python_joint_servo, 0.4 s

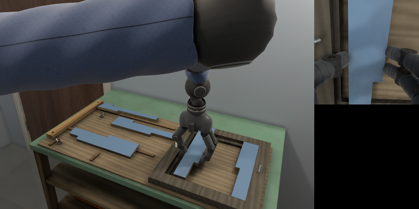R joints 110 51 -129 103 -62 4 -149, 764 -404 55, 7 1 -100, 32 -95 1, 52, tips 0 -37 176, 15 37 178, -15 37 178. Torso joints 636. Base. Camera 133 -842 648, 63 62 -47, 71 -70 1
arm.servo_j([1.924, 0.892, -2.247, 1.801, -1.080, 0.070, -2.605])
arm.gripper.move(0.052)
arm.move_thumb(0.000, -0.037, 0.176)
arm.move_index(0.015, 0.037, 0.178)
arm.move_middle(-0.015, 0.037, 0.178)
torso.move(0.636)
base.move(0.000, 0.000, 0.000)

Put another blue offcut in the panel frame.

arm.servo_j([1.892, 0.909, -2.205, 1.805, -1.105, 0.045, -2.612])
arm.gripper.move(0.037)
arm.move_thumb(0.000, -0.012, 0.169)
arm.move_index(0.015, 0.015, 0.172)
arm.move_middle(-0.015, 0.017, 0.174)
torso.move(0.637)
